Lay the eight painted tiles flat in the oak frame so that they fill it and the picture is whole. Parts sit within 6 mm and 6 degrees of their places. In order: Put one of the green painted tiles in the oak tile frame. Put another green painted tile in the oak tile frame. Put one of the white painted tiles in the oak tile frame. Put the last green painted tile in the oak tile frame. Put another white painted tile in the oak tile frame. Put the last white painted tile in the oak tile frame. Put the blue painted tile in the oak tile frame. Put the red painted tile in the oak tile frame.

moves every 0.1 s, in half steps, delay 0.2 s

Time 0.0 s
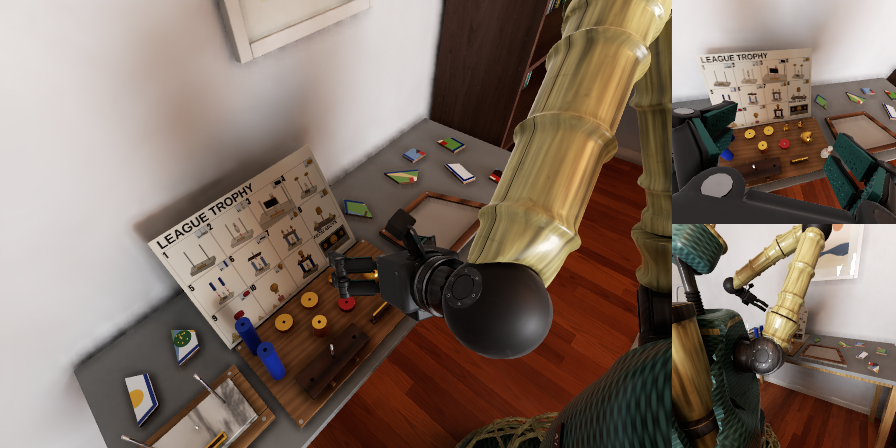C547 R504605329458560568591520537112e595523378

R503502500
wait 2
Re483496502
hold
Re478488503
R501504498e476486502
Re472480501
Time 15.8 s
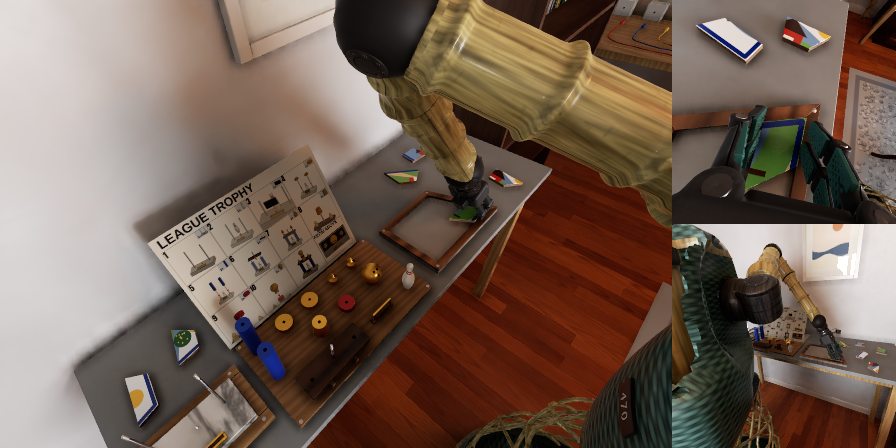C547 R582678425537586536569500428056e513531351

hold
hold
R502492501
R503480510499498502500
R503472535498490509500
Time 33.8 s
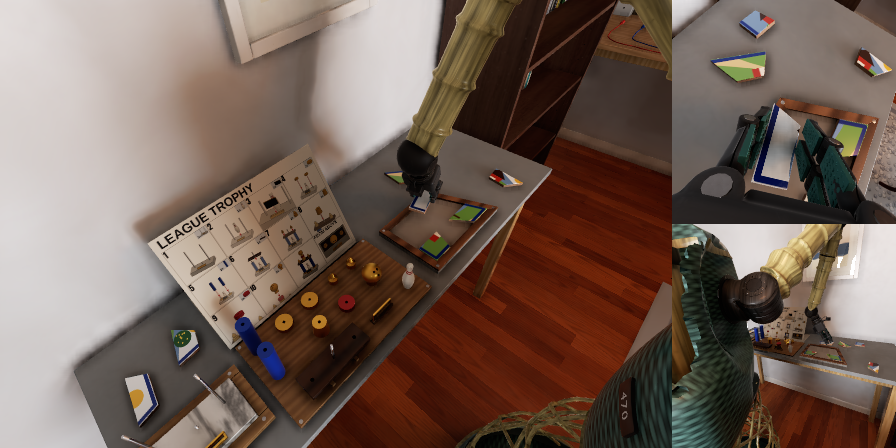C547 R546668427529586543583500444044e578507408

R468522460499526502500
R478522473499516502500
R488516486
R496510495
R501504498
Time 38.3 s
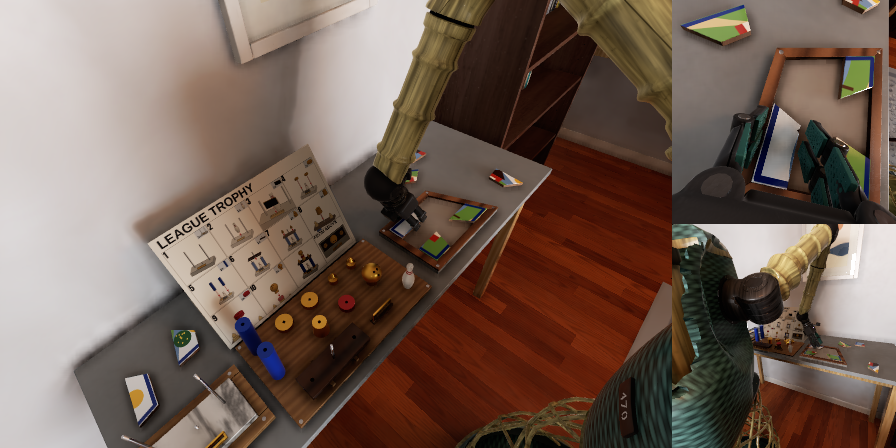C547 R537678418537586535569500428052e564516407

R501466534489472514503
R504470544485456519503e602482541
R505478546484444521506
R502486547487436517500
R502488547492432514507e584502529
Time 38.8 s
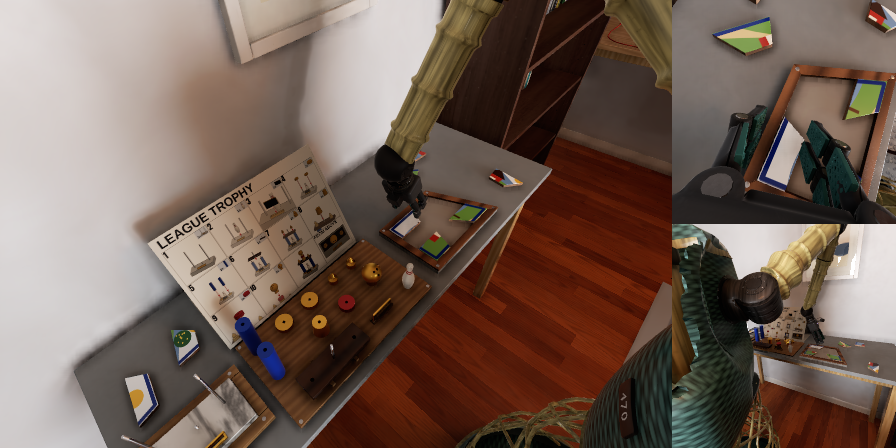C547 R537671424522591534582501443055e580510412

R502490547497430508500e564504522
R503492548502430504508e543502513
R502496550506428499500e518498503
R503498548508428496507e498494496
R503500548508428493500e476490489
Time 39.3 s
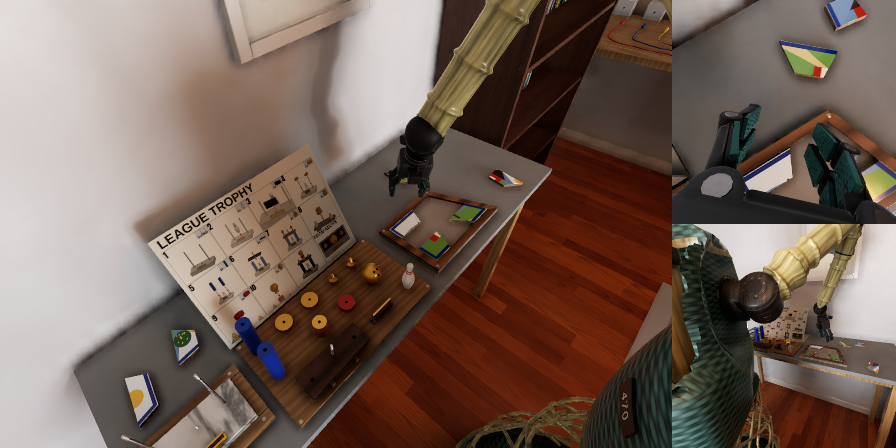C547 R537668438490595530599508508074e604508418

R504500546508428493506e455488480
R503502545509428495500e440490476
R503504545508428496504e438496479
R501506544507430498500
R503506545506432502500
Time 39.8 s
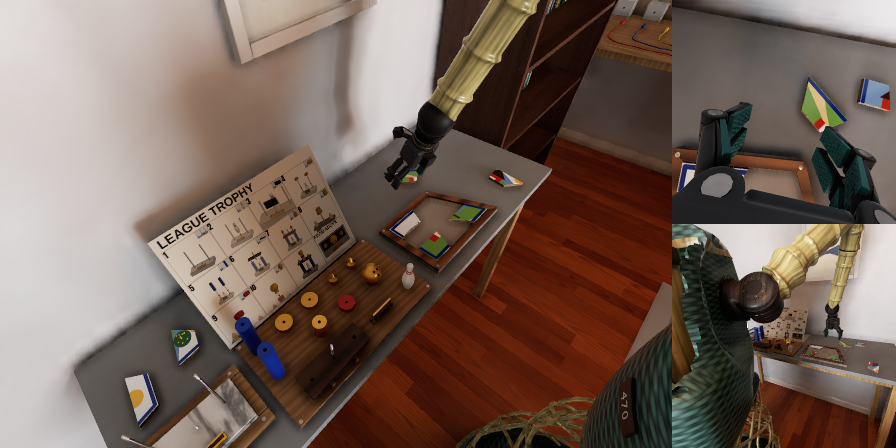C547 R537669452476594525572500569090e599504414

R505508542505434509500
R505508539503438512500
R505510536502446517500e550552546
R502512530501456518500e559558548
R504512524501468516500e549556541
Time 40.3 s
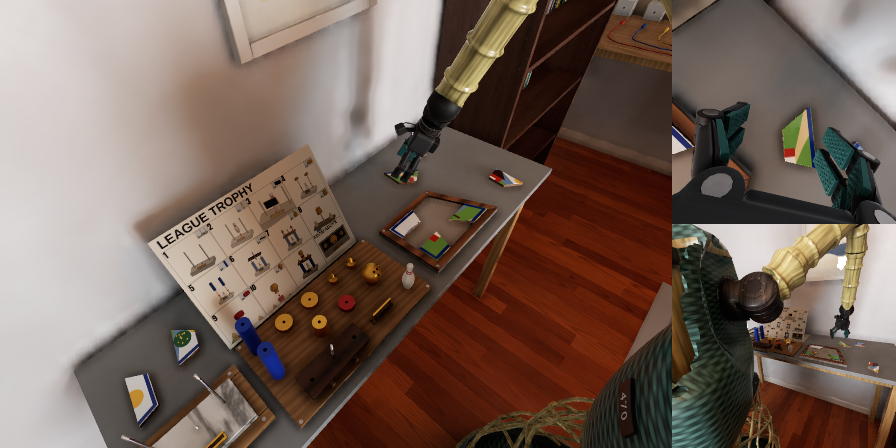C547 R537671463460591508519499598091e606512421

R504512518500478513500e530548530
R501510508501488508500e510536520
R499508502e491522511
hold
R501500498
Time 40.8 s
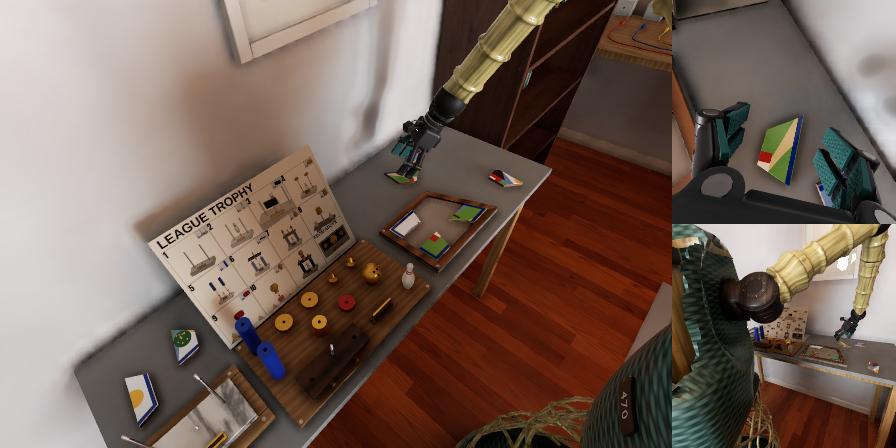C547 R537674468449586498495500600091e616521428

hold
hold
R503508500500500500497
R502516501500500500483
R502522504
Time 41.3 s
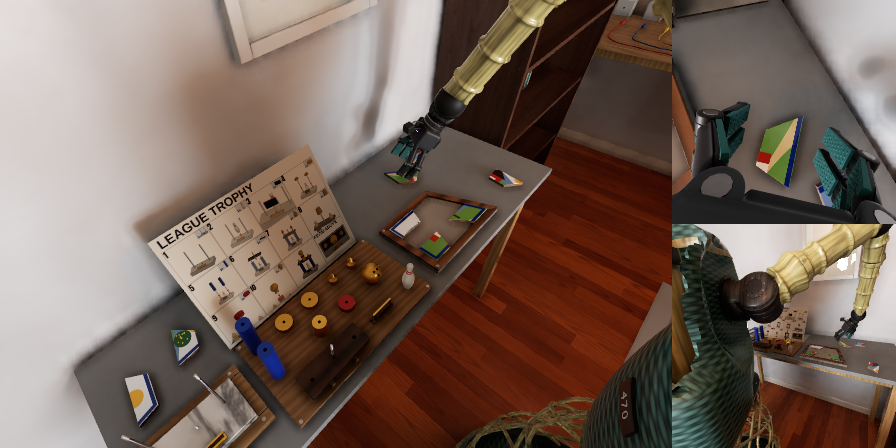C547 R537675469449586498496500600091e616521428

R504526505499500502495
R504524501
R503520500
R501514498
R500508497
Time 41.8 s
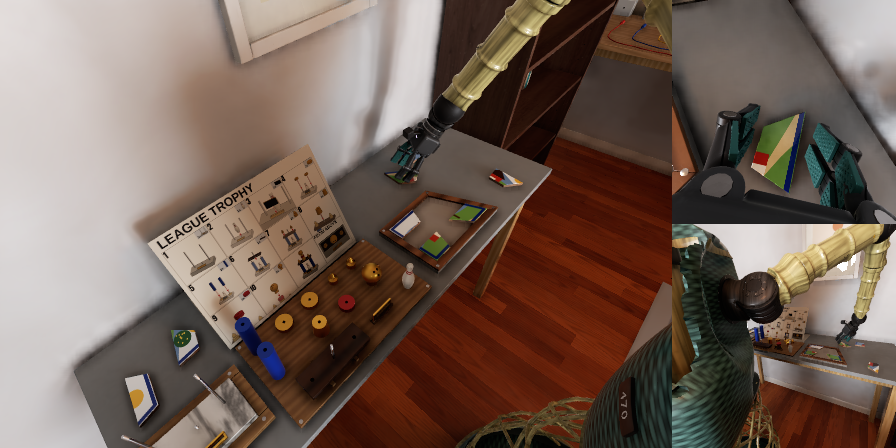C547 R538681470448586497495501600071e617527431

R500502497
R502502497500500500477
hold
R501500498
hold
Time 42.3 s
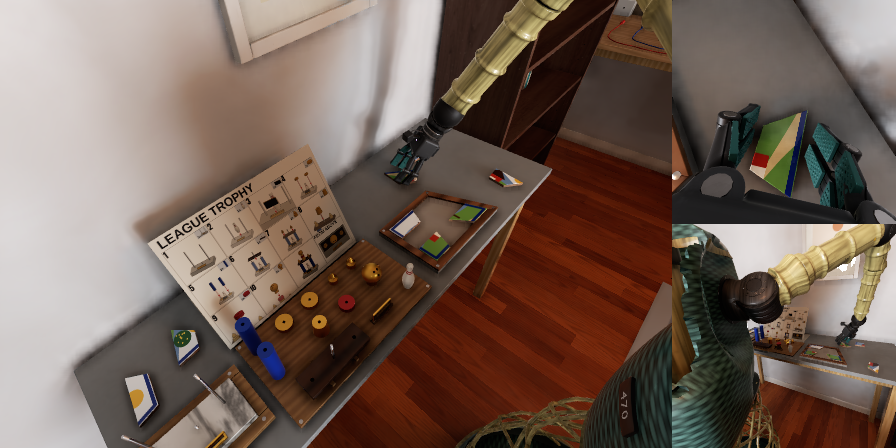C547 R538683470448586497496501600057e617528432

R501498498
R502488497
R503478492
R512462479500510500500
R519450462501524498500
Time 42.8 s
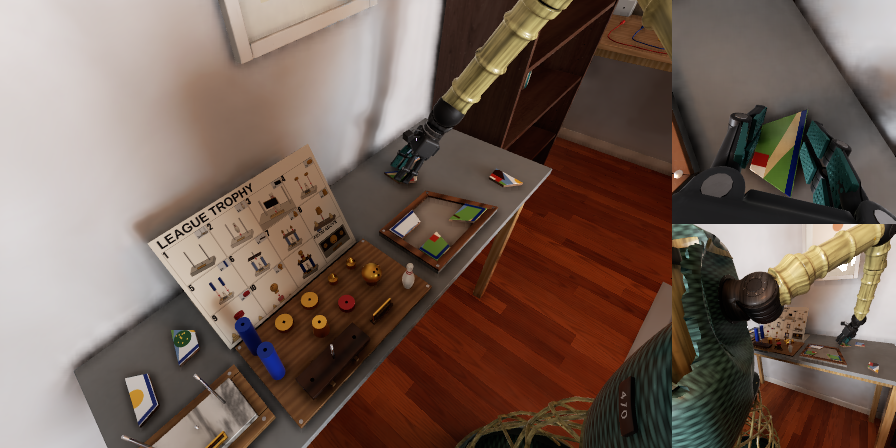C547 R538682470448586497496501600056e617528432

R525452451503542500500
R532464446500556500500
R532476446499562502500e629540509
R532484449500564500500e627570515
R530488448500566500500e589572516
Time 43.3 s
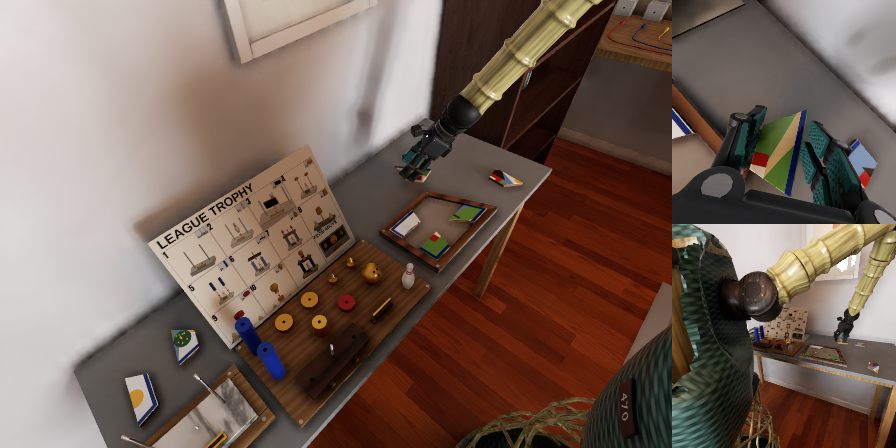C547 R543671458451586515530500595056e635521428

R528488444500568500500e524538511
R526492444500568500500e487524513
R526494444500568500500
R529496444500570500500
R530498445500570500500e475564529
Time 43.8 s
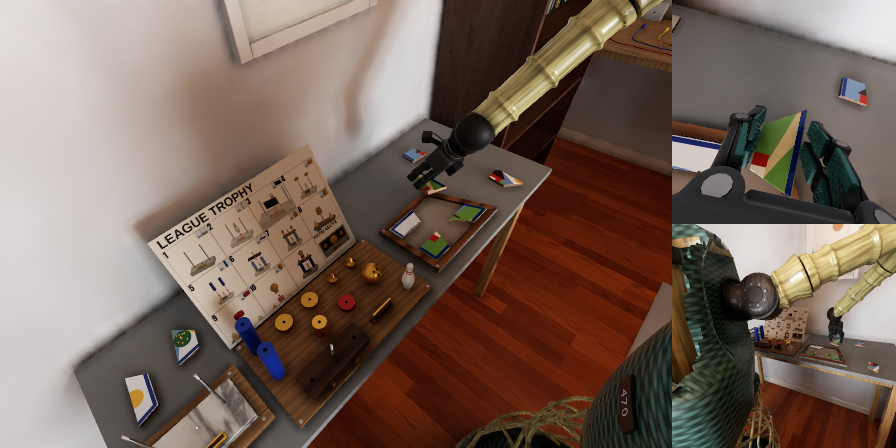C547 R550668445468586540580501561056e656533431

R529504449500570500500e460560529
R529508449498570499500e442542526
R529506446498570499500e421520520
R528506441500570500500e409502516
R527508440500570500500e407498512
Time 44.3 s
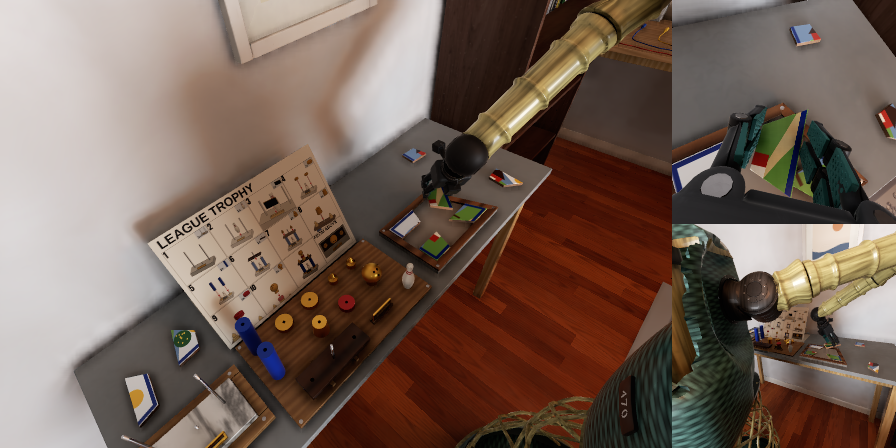C547 R559668429503586551600500494056e649547437

R526512444498568499500e413498508
R526516450497562500500e425502505
R523518454497556500500e441506505
R518520461497544500500e449510504
R514522468500530500500e456510504
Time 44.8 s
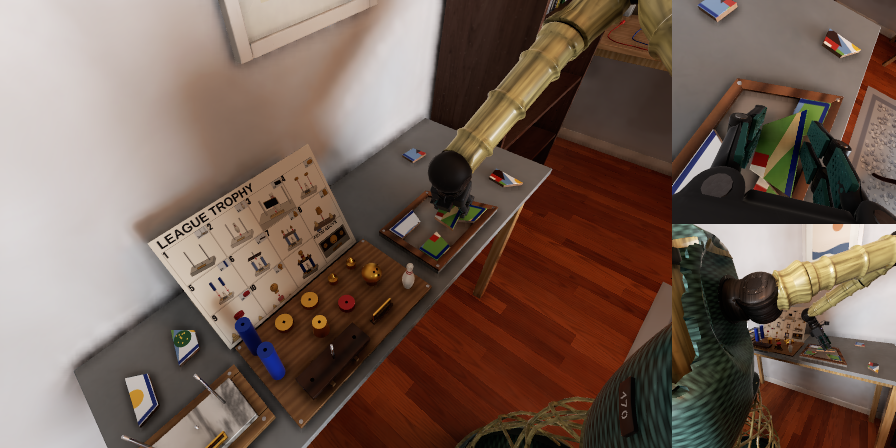C547 R566670415531586541579500439056e633548439

R510520480500516500500
R505514491
R502506497
R501502498
hold
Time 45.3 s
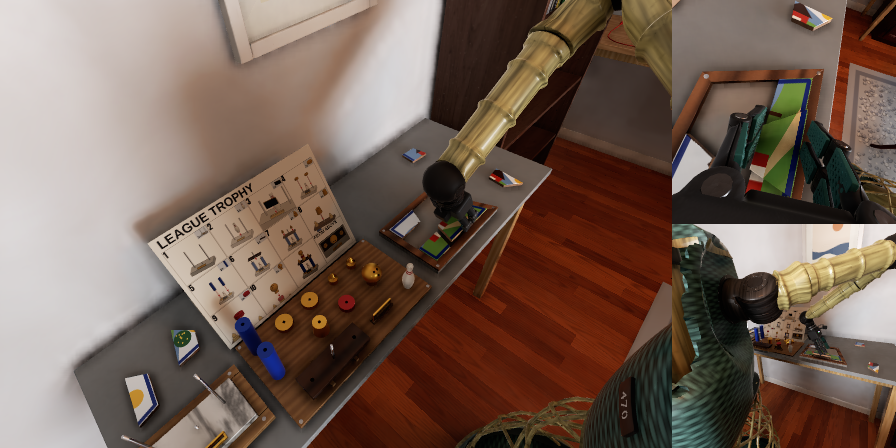C547 R567674411537586536570500429056e628550440

hold
R501502498
R500504497
R498508493501502498500
R498510493
R500512497
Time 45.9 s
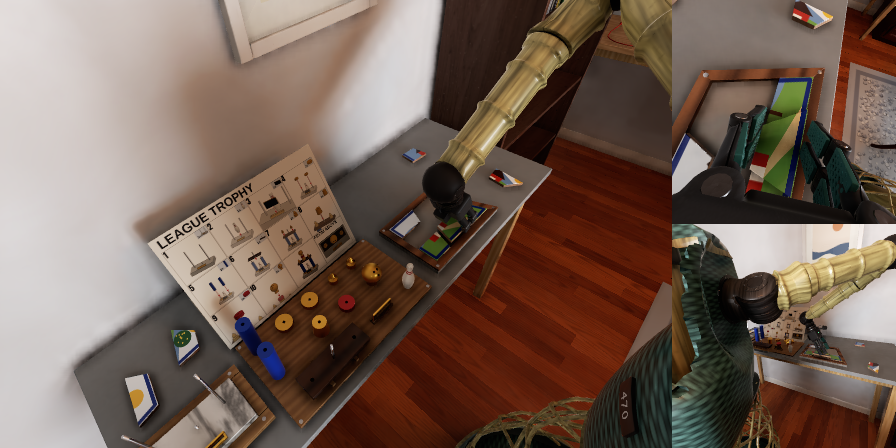C547 R567675411537586536570500429056e627550440

R501510498500500500500
R502510497
R501510498
R501506498
R501504498
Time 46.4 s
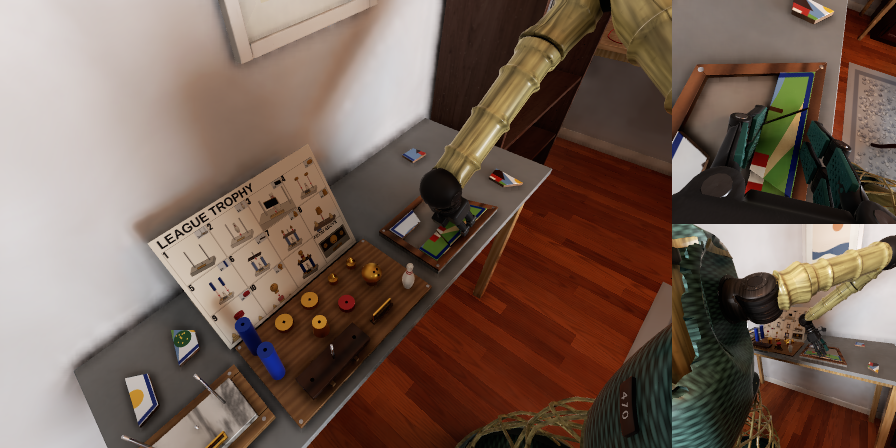C547 R567678410538585536569500428056e623550440

R501504498
R501500498
hold
hold
hold
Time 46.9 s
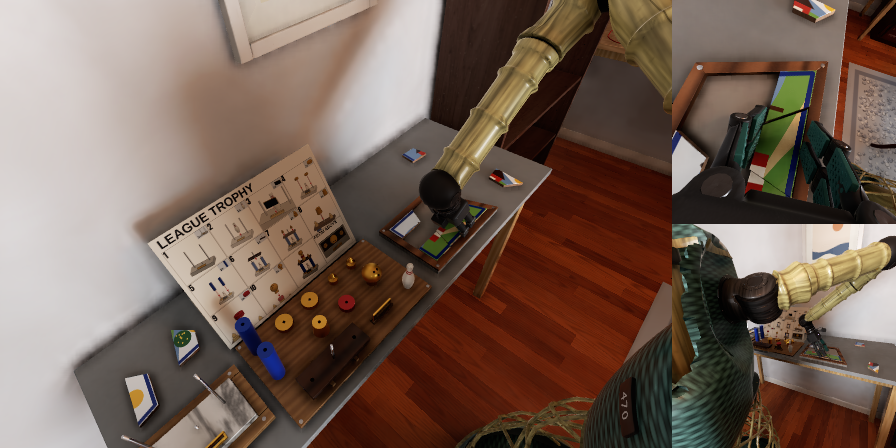C547 R567679410538585536570500428056e622550440

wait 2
R504500498
R507500498
hold
R504500498500500500510
R502500497500500500508
hold
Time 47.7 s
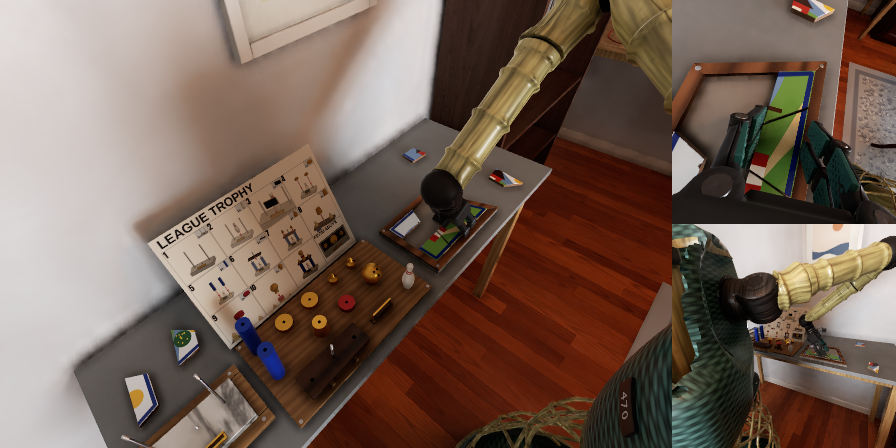C547 R567679410538585536570500428056e623551440

R501500498
R501498498
R498490499
R492476494
R471458482500498500500
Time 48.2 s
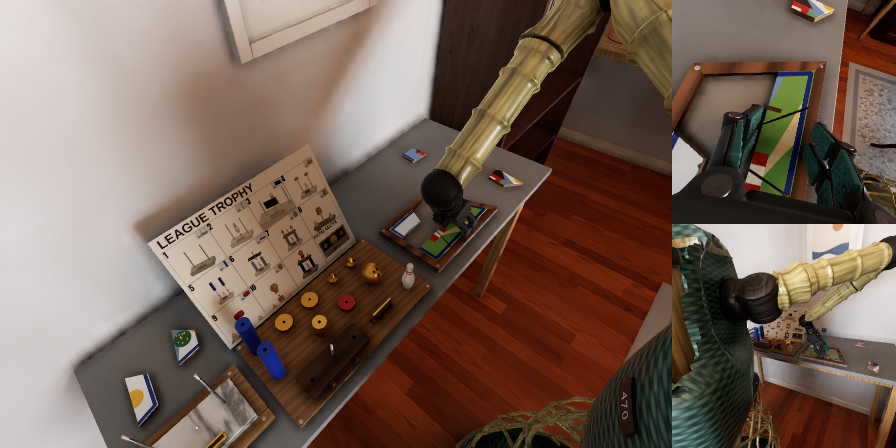C547 R567678410538585536570500428064e623550440

R446444471499496504500e451468488
R422440460497490510500e451468488
R410444453493486515500e445468486
R401450448490482520500e448470485
R396454445490478523500e448474485
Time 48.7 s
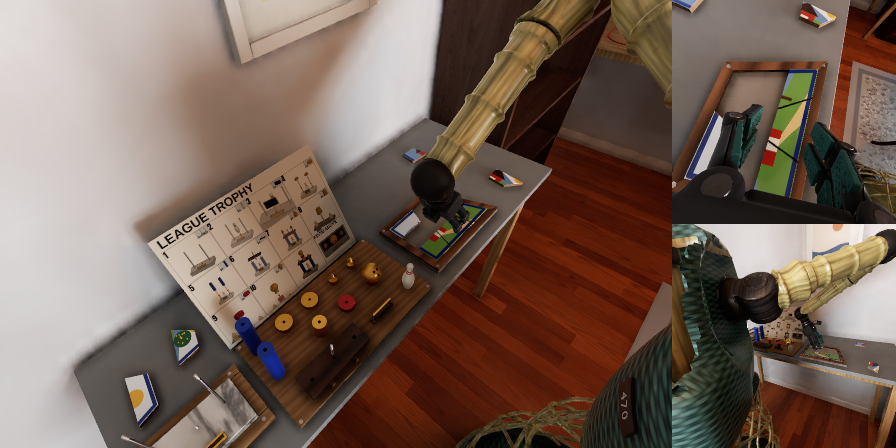C547 R554665403531588536573502432064e615542437

R394458444492474524500e445478486
R394462444492474524503e444480484
R393466442492472524503e442482483
R391468441492472524500e441486482
R390468440493472522500e436488481
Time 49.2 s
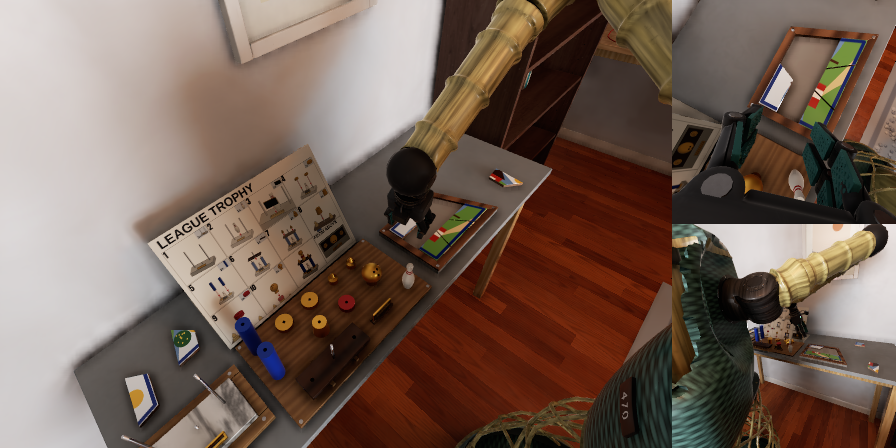C547 R526654389506594533585513448067e602535432

R391470441493472519500e433490479
R391472441494472518500e428492475
R393476440495470516504e424494471
R391478438497470513500e419496468
R391480438499472512500e416500465
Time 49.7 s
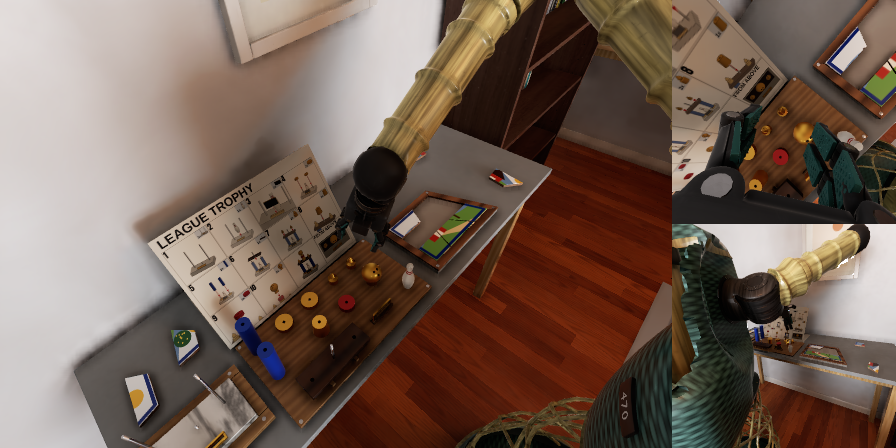C547 R496646374482595526592525470070e585530425

R391482438500472510500e412502460
R391484438501472508504e412504457
R391486438502472504500e408506449
R393490440503472502500e411512449
R394492441504474501500e410518446
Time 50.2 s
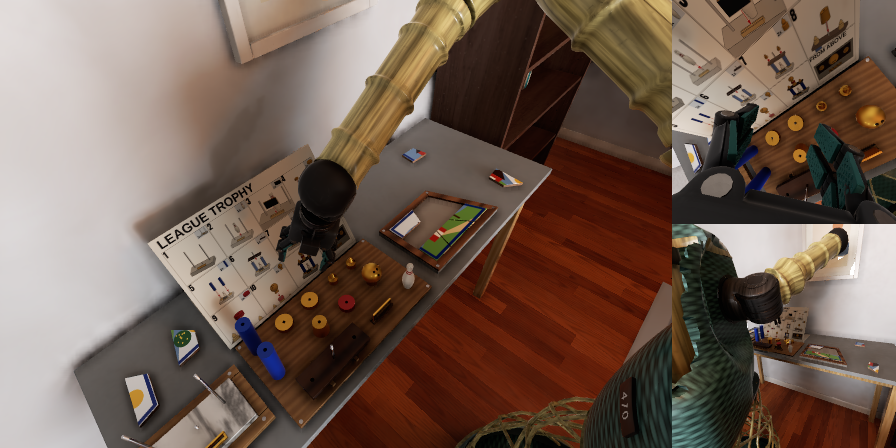C547 R470641359470593520595532492075e567529417

R394494441506474499504e408518439
R396498442507474498500e409522435
R396502442508476496500e410528430
R397506440509476495500e409536425
R399510444511476493500e412542421
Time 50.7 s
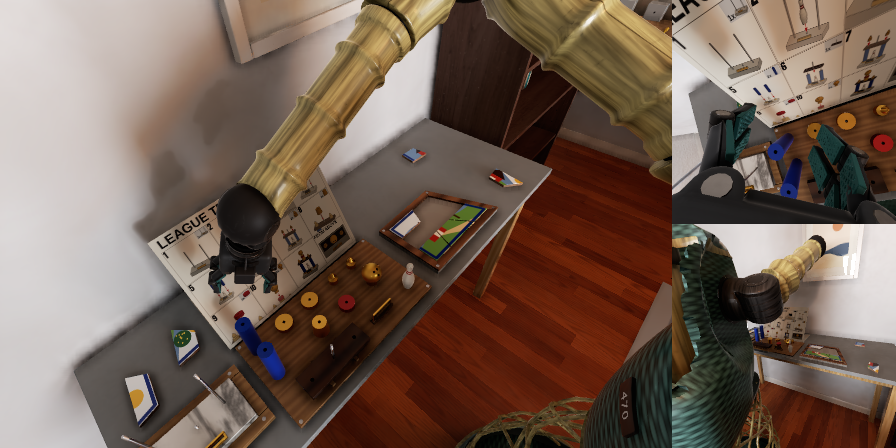C547 R438639342468593517594529519079e540531397

R399514444511476493500e411548416
R399520444512478491500e413558413
R400528446512478491500e414566405
R404536448515480491500e419574399
R407544451515480491500e422586394
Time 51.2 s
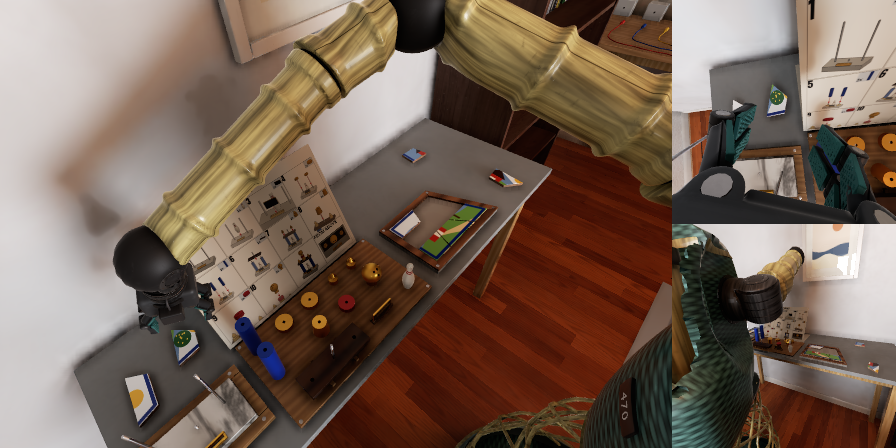C547 R411642327473594519590517540079e518542374

R413554453513482490500
R423566458512486491500
R431578465512488494500
R450584474508490496500e461608409
R467582484e476600436
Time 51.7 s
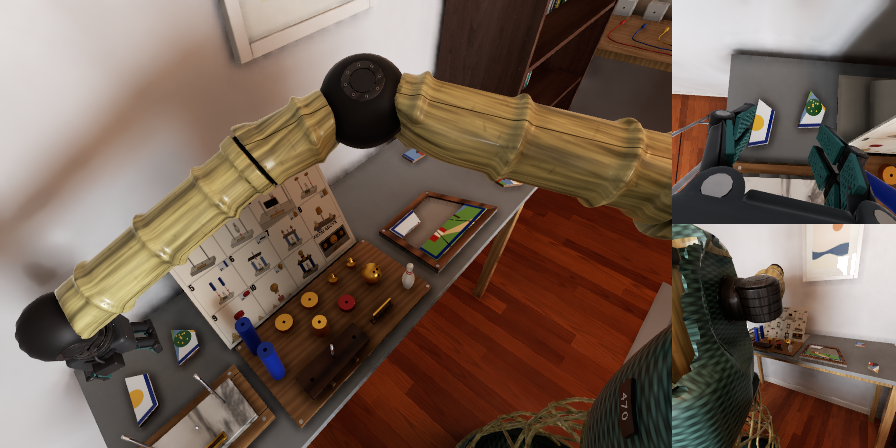C547 R387656314480595526583503555079e502563345

R482572494503498502500e485580453
R493556499e492560468
R500536500
R502520501
R502506501
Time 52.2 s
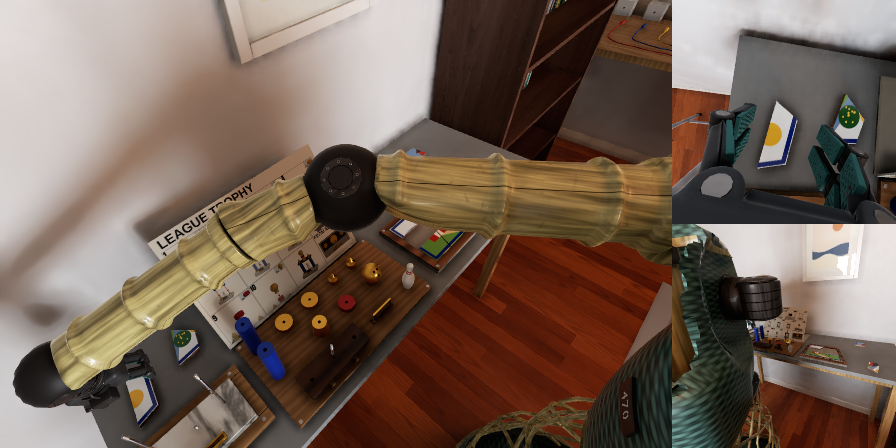C547 R380673310481594528581500558079e499577336

hold
hold
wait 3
R503500502
hold
hold
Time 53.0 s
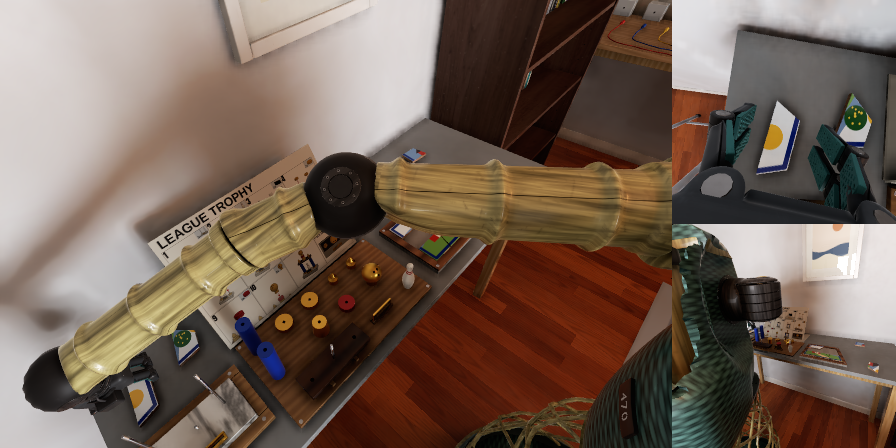C547 R380675311480594528581500558079e498579336

hold
R503506502500500500497
R502514504500500500484
R501522506
R501522506500500500495
R502520504
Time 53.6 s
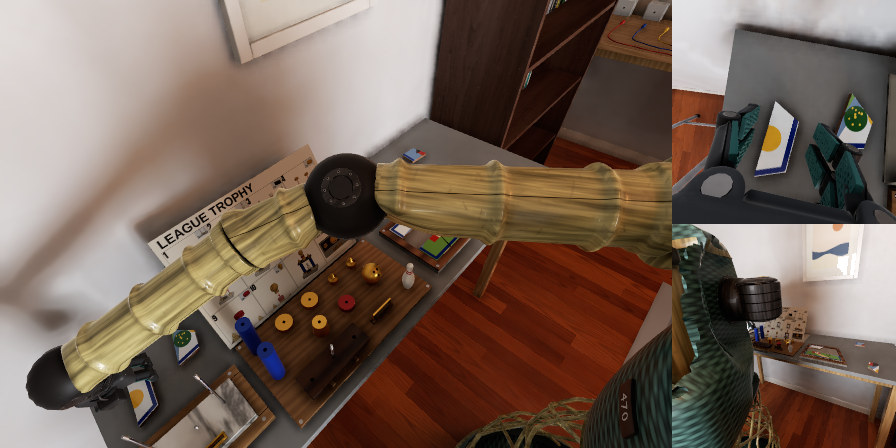C547 R380678312480594528581500558063e498581335

R504518501
R503514500
R503508500
R503504500
R503502500499500502478
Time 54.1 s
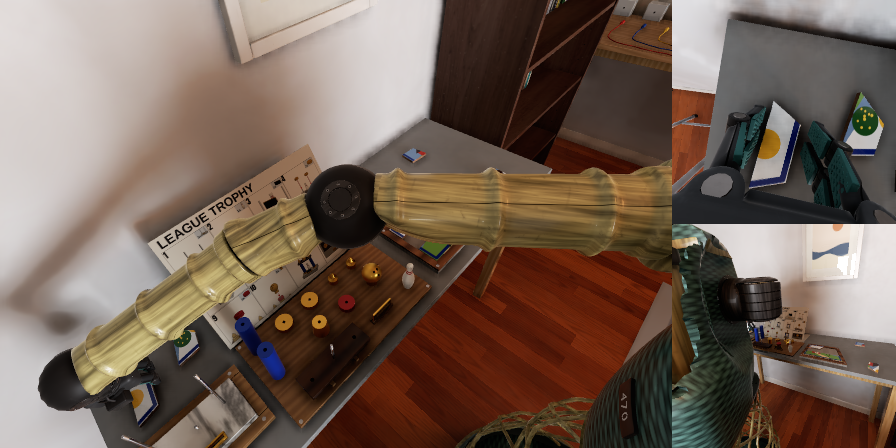C547 R380682312480594528581500558058e498584334

hold
hold
hold
R504498498
R504488498
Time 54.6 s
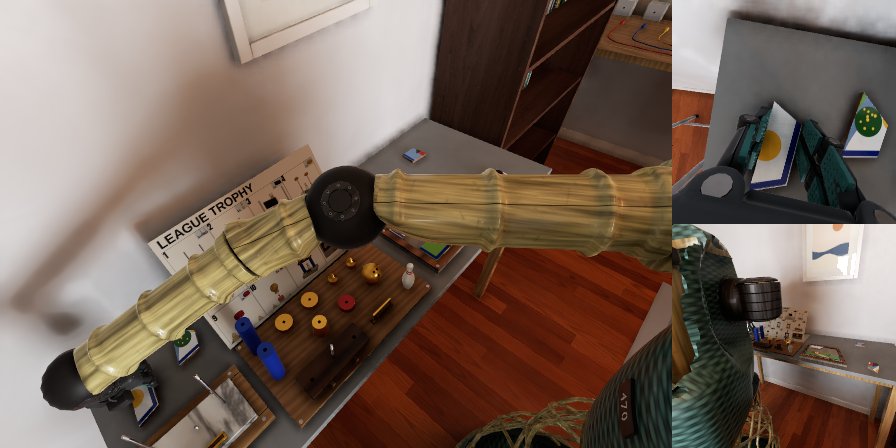C547 R380683312480594527581500558044e498584335

R504474501500500500490
R508444503e501482508
R516418502e504462524
R528394509e511432539
R543388513500504500500e517420546
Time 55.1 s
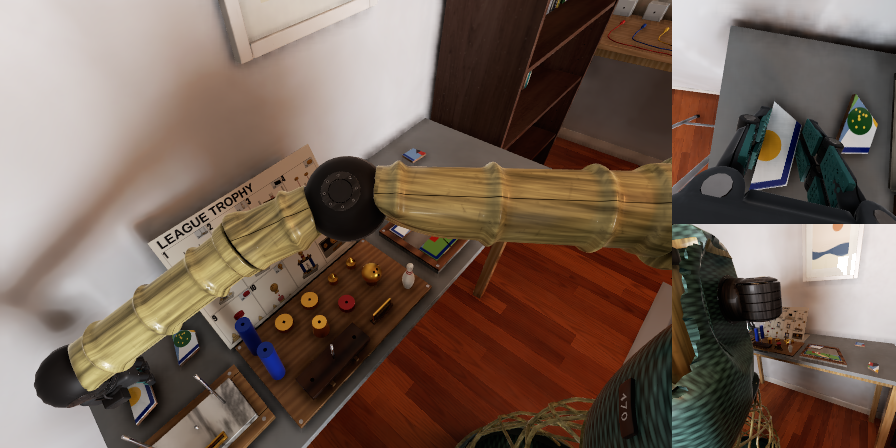C547 R381675312480594528581500559044e499576339

R560388524501516498500e524416551
R576402529500528497500e528420549
R589418536500542497500e532428550
R597432542500554497500
R600448547498560496500
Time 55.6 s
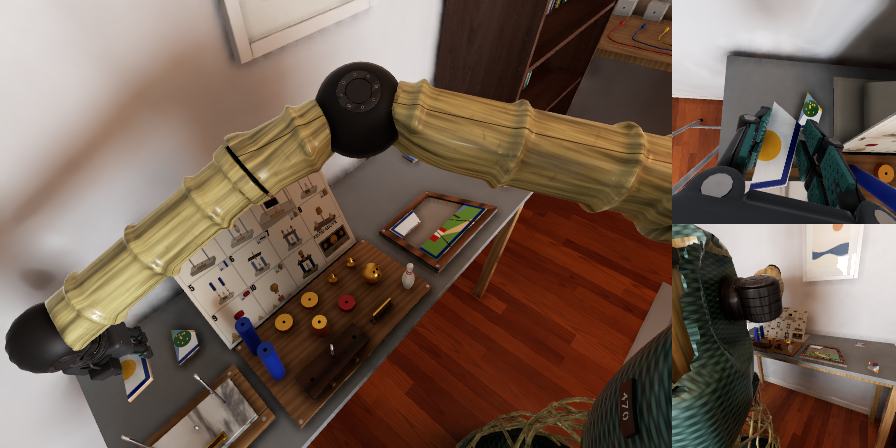C547 R395647318483594531589501546044e507549355

R600462550498564496500e533460546
R599472552500568497500e532474547
R600480554500570497500
R596488556500572497500
R594492558500572497500e534488551
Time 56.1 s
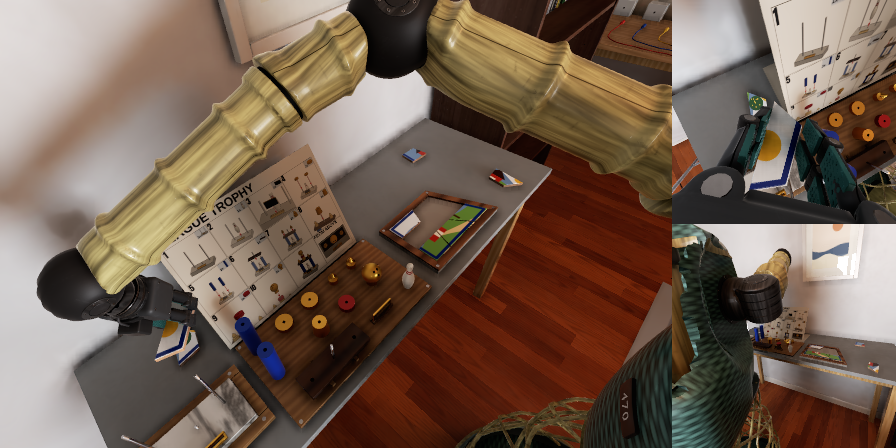C547 R421636331502594534600501491044e519535369

R593498557498572496500e537496557
R590500557497572498500e540496559
R587504557498572499500e542498557
R586508559500572497500e545500560
R584510558500570497500e549504561
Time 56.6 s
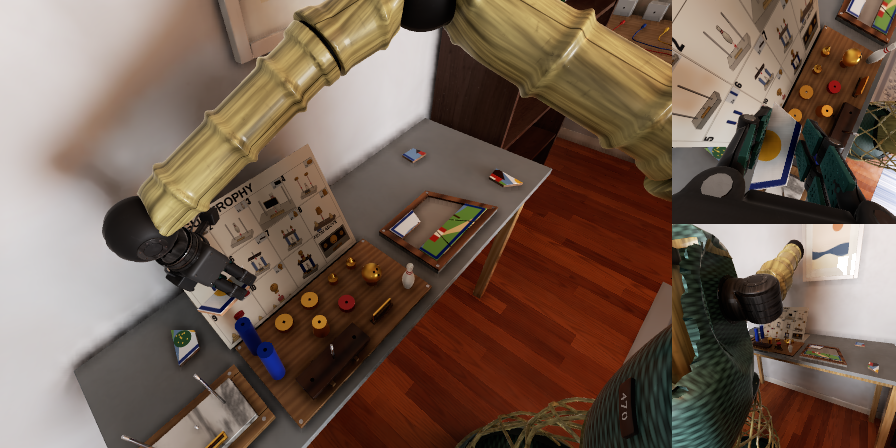C547 R445635346522594525574500432044e531529385

R582512558498570499500e553504562
R580514560498572499500e558506562
R579514561498570499500e561506562
R577518560498568499500e563510562
R576518559498568499500e567510560
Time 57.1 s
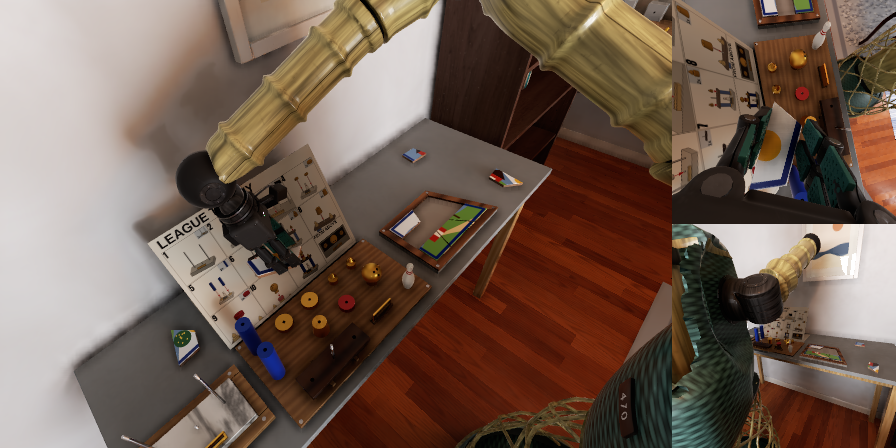C547 R467637362533594506518500402044e549526402

R574518558500568500500e571508555
R574520558501568498500e574514555
R573522556498566499500
R572524558498564499500
R570522559500564500500
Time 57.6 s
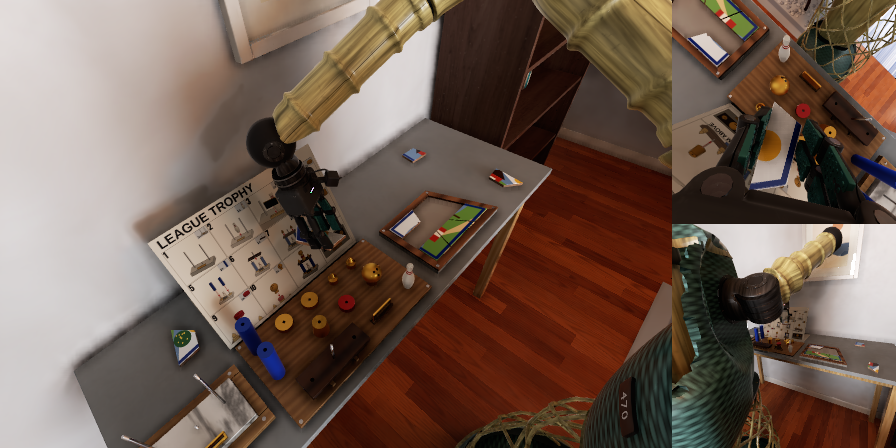C547 R486643377531594485456500410044e572527418

R570524559500564500500e587514542
R570524557500566500500e591518540
R570526557500564500500e590518534
R572528558500564500500e589518529
R570530557501564498500e587518525
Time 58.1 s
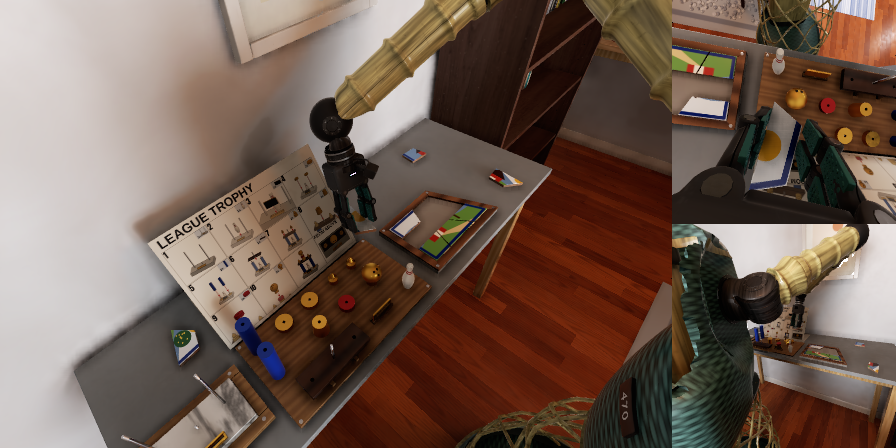C547 R503649392518594471416499446044e593528427

R572530558501564498500
R572532558500562500500
R572534558500564500500e588518510
R574534558501564498500e584518506
R576536559501564498500
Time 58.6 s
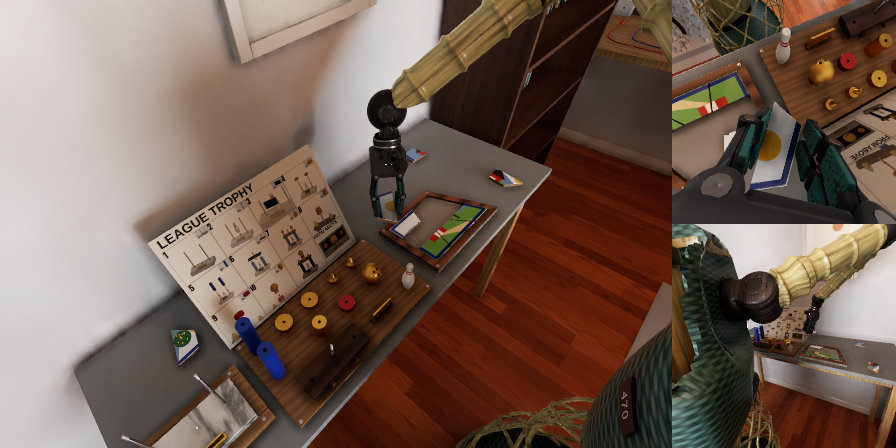C547 R523658409497594465400500509044e627533434

R576538556503562500500
R569540551503554500500
R563538546501546498500e532500494
R552534538501532498500e518506499
R540530526501522498500e506508502
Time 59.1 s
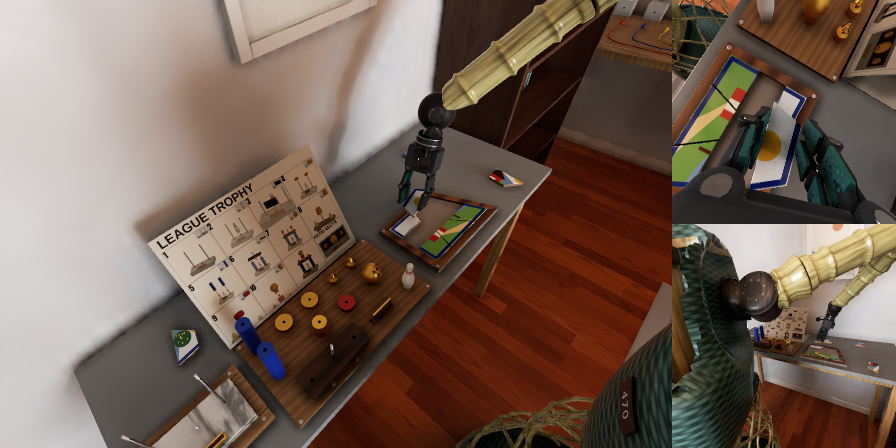C547 R541668422480594471418500557044e645534433

R525522514e494508505
R511514506e488510506
R504504501e486506505
R503500500502500501500e486506505
hold
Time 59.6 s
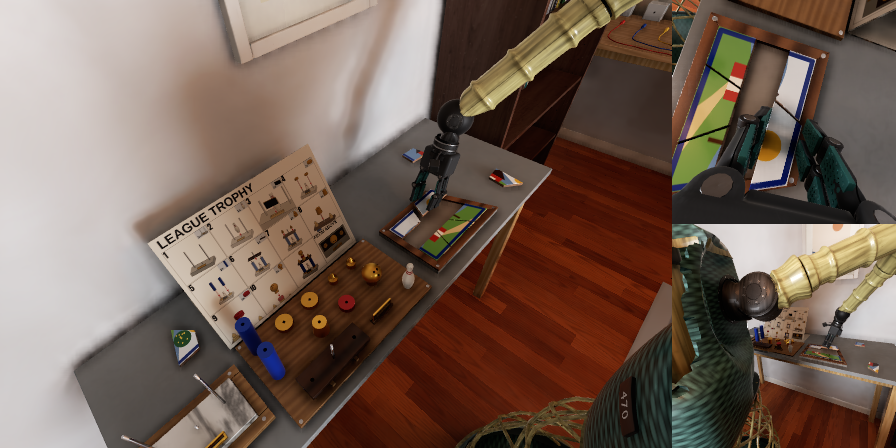C547 R549676429476594475430501571044e650536433

hold
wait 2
R501498496
hold
R501498496
hold
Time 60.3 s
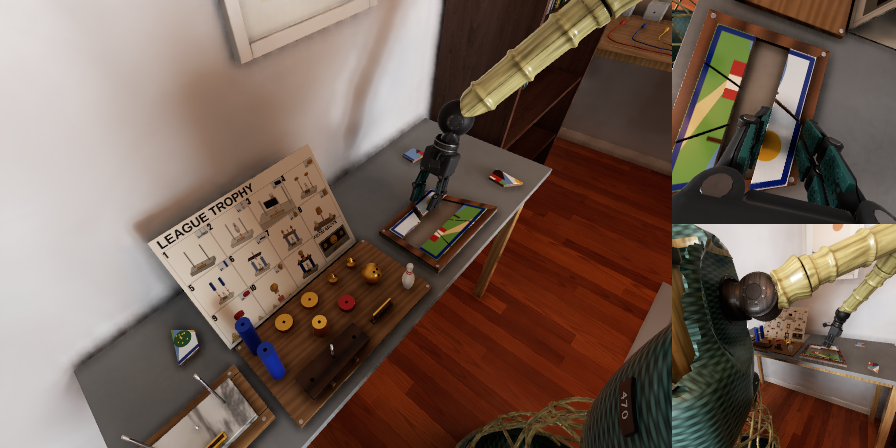C547 R549675429475594476430500571044e650535433

hold
hold
R501502496
R501504493501500498500
R497506490500500497500
R497506490
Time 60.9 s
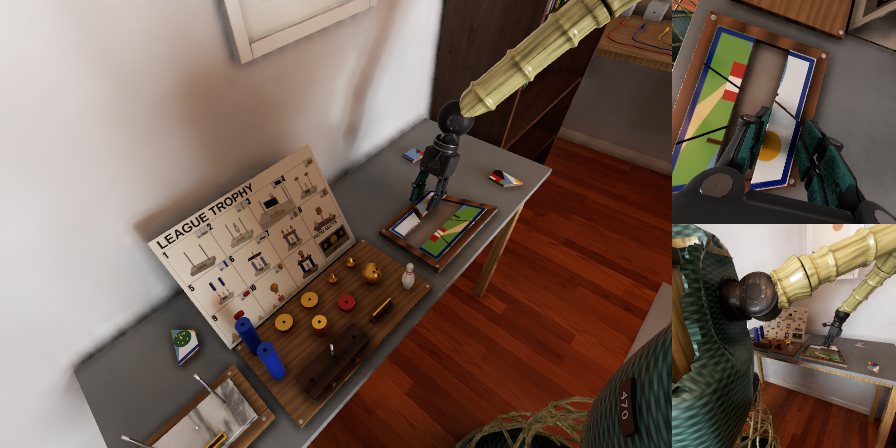C547 R549676428476594476430500571044e648535433

R499508494
R502510497
R501510498
R501508498
R501506498
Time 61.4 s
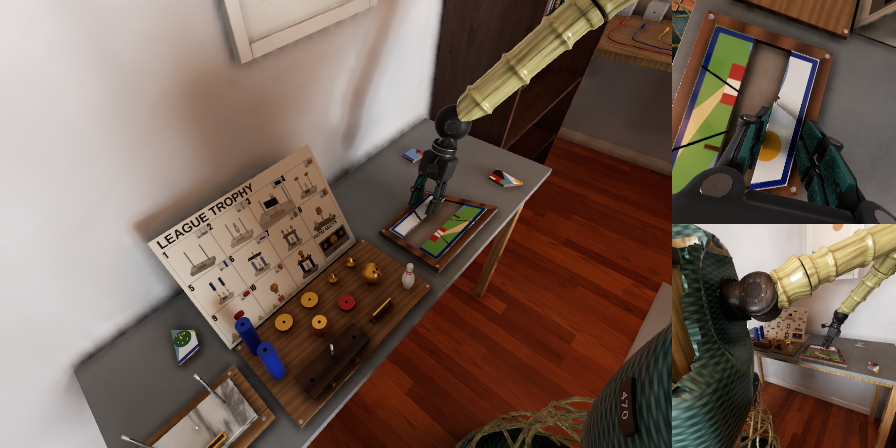C547 R548678427477594475430501571044e646535434

R504504498
R504504498
Re488512506
R501502498
hold
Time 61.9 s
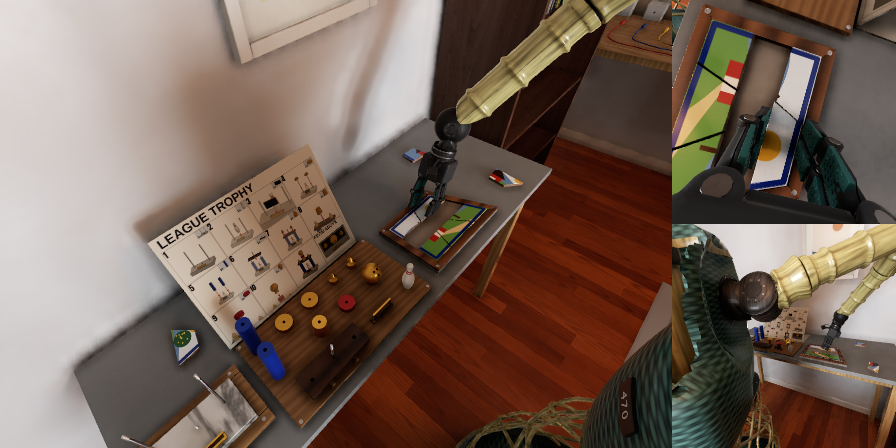C547 R548680427477594476430501571044e645537434

hold
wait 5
R502498501
R501498506
hold
R501500498500500500510
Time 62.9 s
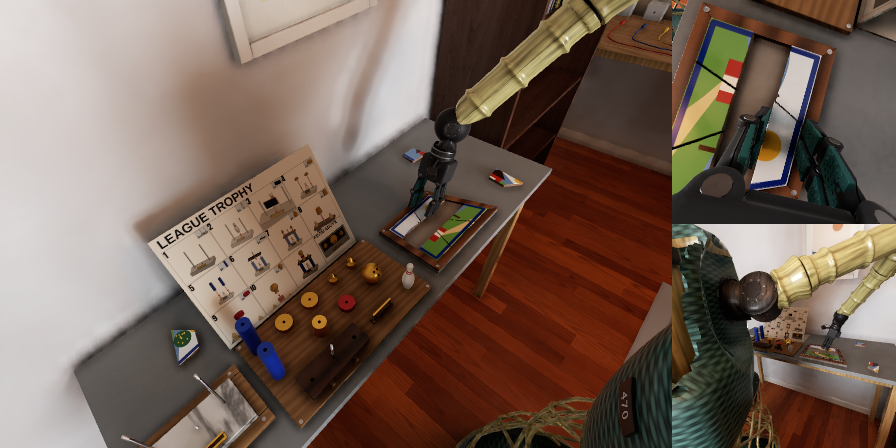C547 R548680428477594476430501571044e646537434

R501500496501500498508
hold
R501498498
hold
R503488500
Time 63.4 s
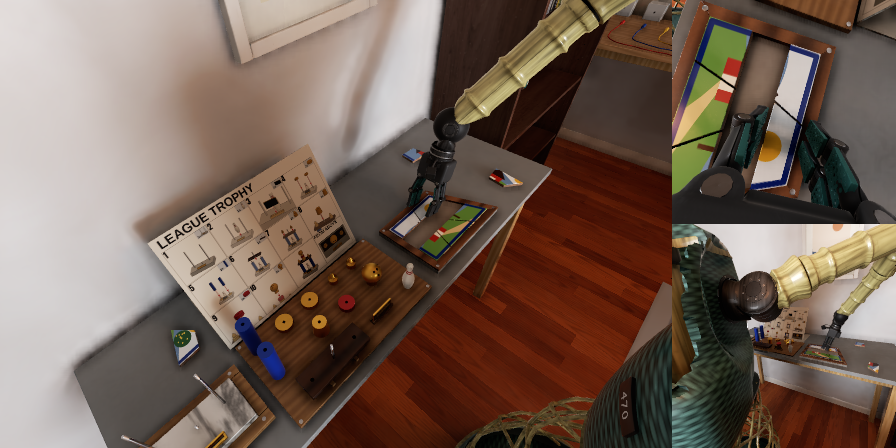C547 R548680428477594476430501571052e645536434

R500474497
R495444494e507476491
R490418490502500501500e509462482
R476402482506494502500e496444476
R462402471510486503500e475436473
